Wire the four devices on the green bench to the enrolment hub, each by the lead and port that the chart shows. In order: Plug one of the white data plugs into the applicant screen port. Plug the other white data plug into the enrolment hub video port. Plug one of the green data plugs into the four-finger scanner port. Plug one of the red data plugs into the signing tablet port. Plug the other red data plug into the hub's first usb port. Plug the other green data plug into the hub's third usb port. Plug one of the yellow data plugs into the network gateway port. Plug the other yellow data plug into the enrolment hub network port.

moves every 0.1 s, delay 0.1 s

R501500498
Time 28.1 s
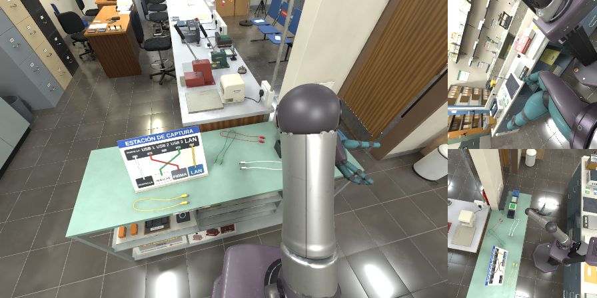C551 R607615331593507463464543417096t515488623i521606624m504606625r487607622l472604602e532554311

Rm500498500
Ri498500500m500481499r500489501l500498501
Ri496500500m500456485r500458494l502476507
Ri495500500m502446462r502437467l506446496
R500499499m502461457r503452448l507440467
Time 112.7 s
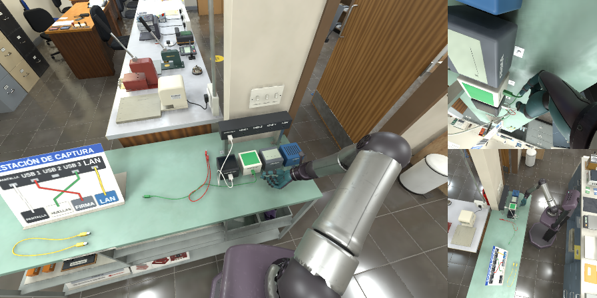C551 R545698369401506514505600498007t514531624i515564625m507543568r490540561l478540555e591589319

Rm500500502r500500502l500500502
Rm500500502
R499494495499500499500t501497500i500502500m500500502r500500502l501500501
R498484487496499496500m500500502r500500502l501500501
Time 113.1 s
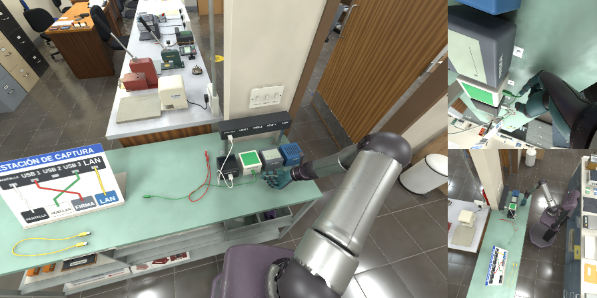C551 R545698369401506514505600498009t515530624i515564625m506543572r490540564l478540558e591588318

R495470476492499492500
R491457466487498489500m500501502l500499501
R485446461484498485500
R478440459483497481500
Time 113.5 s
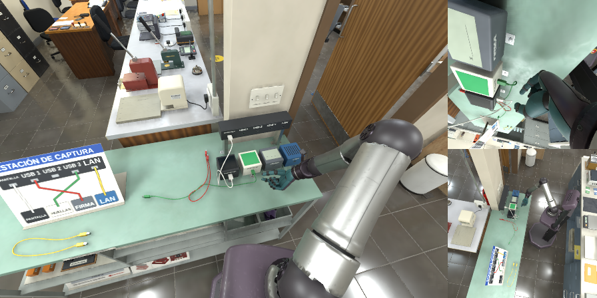C551 R544688361402516512515598488012t515528624i515566625m506544574r490540566l479539559e585576316

R467438465484497477500
R455440473486496474500
R444449489489495472500
R435462507492494471500
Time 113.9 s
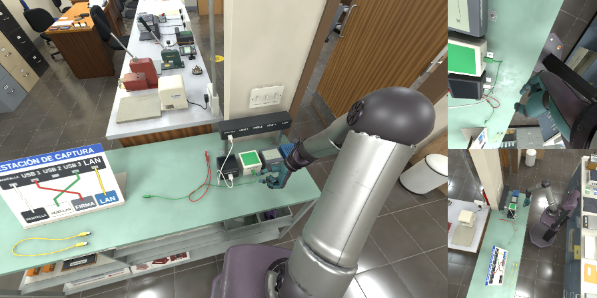C551 R533669349410543503541587472012t515528624i515566625m506544575r490540566l479539560e560551305

R431478524496494471500
R431493536500494472500
R435505543503496473500
R439515548506497474500
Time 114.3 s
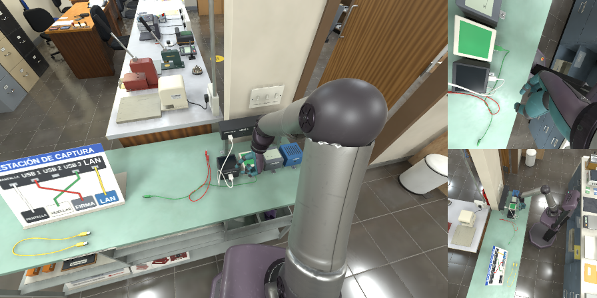C551 R511663357430571495569567473012t515528624i515566625m506544575r490540566l479539560e537545300

R444522550509498475500
R448527551512498476500
R452531552514498476500
R456534552516498477500
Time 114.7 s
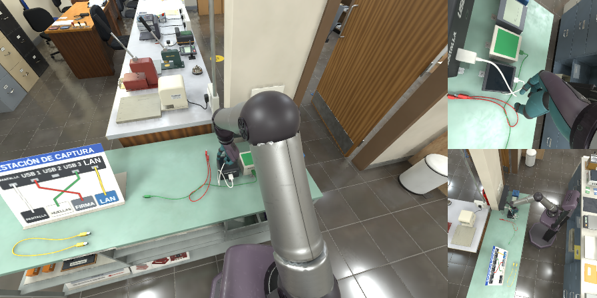C551 R493671374454589501587545481012t515528624i515566625m506544575r490540566l479539560e516556309

R459538553518497477500
R462541552520495477500
R466542550522493478500
R470541547522492479500
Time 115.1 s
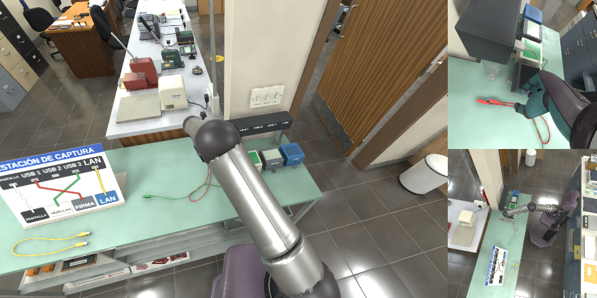C551 R480685393479596519597523492012t515528624i515566625m506544575r490540566l479539560e494576315

R476535539519492482500
R483528530515493486500
R490518519510495491500
R497510510
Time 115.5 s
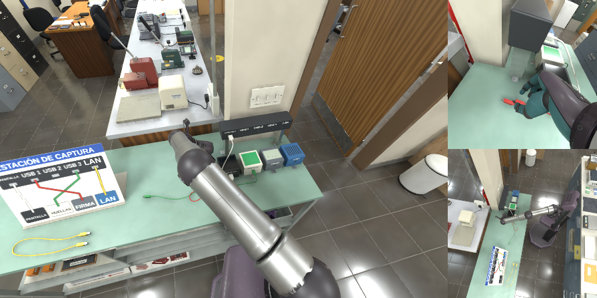C551 R472696407496593538600503504012t515528624i515566625m506544575r490540566l479539560e481601315

hold
hold
R502499500501500500500
hold
R501499499
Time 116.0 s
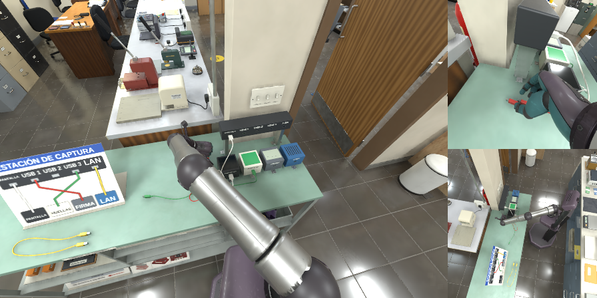C551 R471698409498591541600500505012t515528624i515566625m506544575r490540566l479539560e479607315

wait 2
R501508502500501500500
R501517505499502500500
R501523506
R501522504
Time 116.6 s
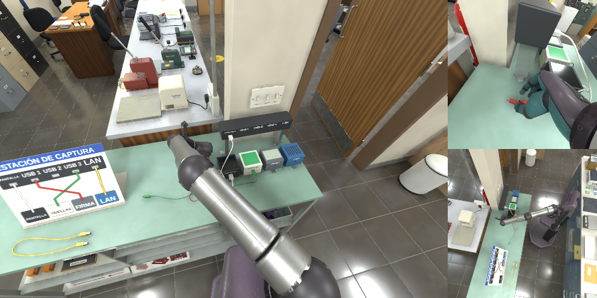C551 R471700410498591541600500504012t515528624i515566625m506544575r490540566l479539560e480611317

R501519502
R501516500
R501510500
hold
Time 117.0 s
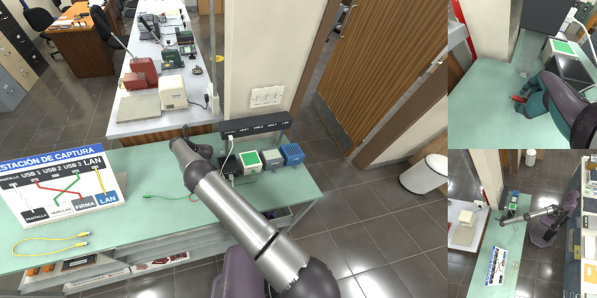C551 R471708411499592540600500504012t515528624i515566625m506544575r490540566l479539560e481619319

R501500499
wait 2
Rt500505500i500495500
hold
Rt500505500i501494500
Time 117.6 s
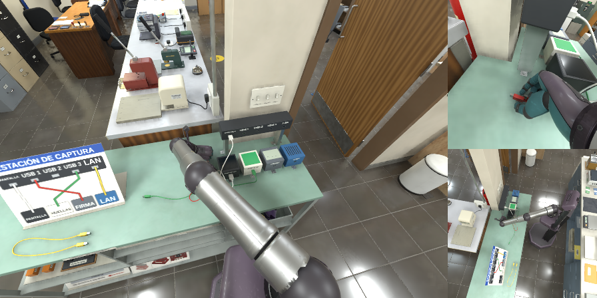C551 R471709411499592540600500504011t515529624i515565626m506544575r490540566l479539560e481620319

Rt500504500i501494500
Rt500504500i501495500
Rt499504500i500494500
Rt500501499i500498499
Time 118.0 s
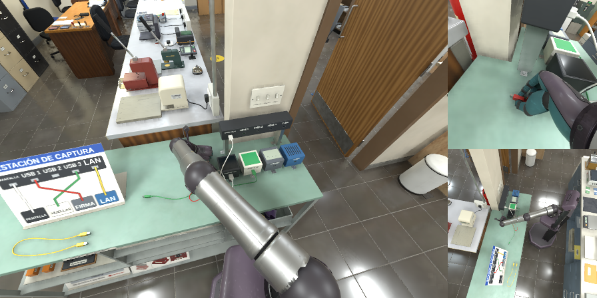C551 R471709412499592540600500504002t515534625i516558626m506544575r490540566l479539560e481620319

Rt501510496i502489495m500500498r500500499l500500499
Rt502520492i504480491m500500497r500500497l501500497
Rt503526489i505475488m500500497
Rm500500497r500500497l501501497
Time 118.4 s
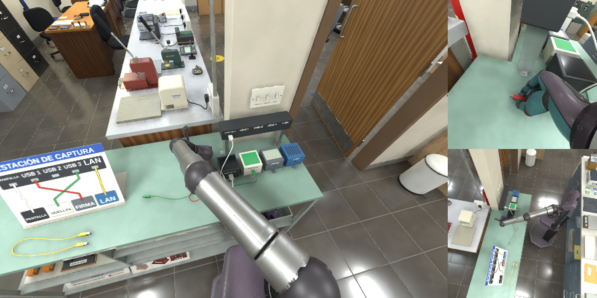C551 R471709411499592540600500504000t515536624i517555625m506544573r490540564l479539558e481620319

Rm500500497r500500497
Rm500500497l500500498
Rm500500497r500500497l500500498
hold
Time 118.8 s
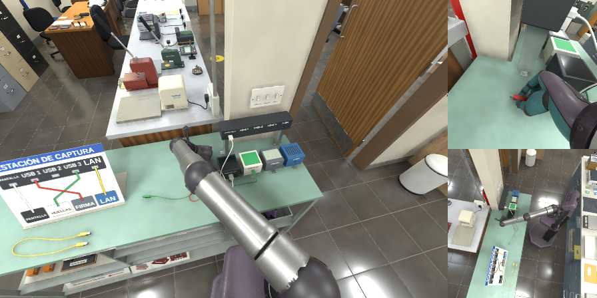C551 R471709411499592540600500504000t515536624i516555625m507544568r491540560l479540554e481620319

Rm500500497r500501497l500501498
R501497498
R500487496m500500497r499501498l500501498
R499476491
R496471475m500501498r499501499l500501499
